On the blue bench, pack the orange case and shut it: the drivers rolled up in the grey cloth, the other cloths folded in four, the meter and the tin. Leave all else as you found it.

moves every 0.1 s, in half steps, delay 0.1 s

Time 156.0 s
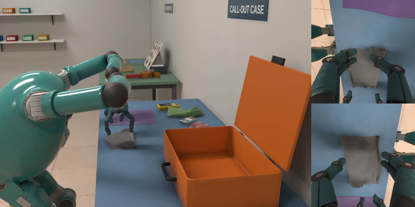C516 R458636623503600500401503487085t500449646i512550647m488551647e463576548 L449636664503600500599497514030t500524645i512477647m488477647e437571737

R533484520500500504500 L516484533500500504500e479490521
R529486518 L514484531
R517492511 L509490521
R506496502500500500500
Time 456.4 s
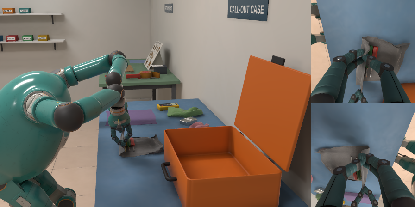C516 R464638590507597522401510487000t500497645i512496644m488505647e430583507 L458637630511599501599489513000t500506646i512495647m488495648e449567703

R510506501498502498500 L512506503500500498500
R512508503 L514508503
R512508503500500496500 L514506503500500498500
R514508501 L514506501
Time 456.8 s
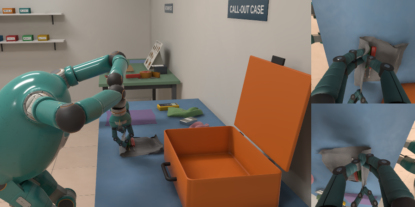C516 R465639590508597522401511487000t500497645i512496644m488505647e431584508 L460638630511599501598488513000t500506646i512495647m488495648e450568703

R514506501500500498500 L514506501500500498500
R512506503500500498500 L514508501500500496500
R512508503500500496500 L514508503
R512510501 L510508503500500498500
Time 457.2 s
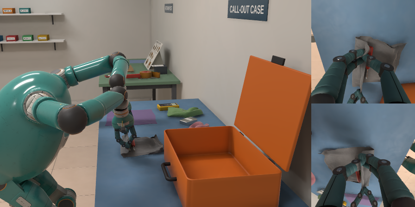C516 R468641590510597522402513487000t500497645i512496644m488505647e432586509 L463640631513599502598487513000t500506646i512495647m488495648e450568703

R510512501500500498500 L510510503500500496500
R508512500500500496500 L508514500
R510512501 L508514500500500498500
R510514501500500496500 L508512500500500496500
